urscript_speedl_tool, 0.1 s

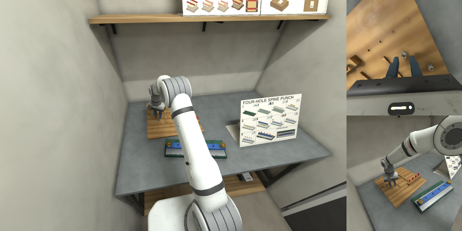R -112 630 687, 0 100 0, -95 0 32, 26. Base. Camera 692, 0 67 74, 100 0 0

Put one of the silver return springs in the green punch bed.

speedl(in_tool([0.004, 0.000, 0.027, 0.00, 0.00, 0.00]), a=5)
rq_move(195)
set_base([0.000, 0.000, 0.00])
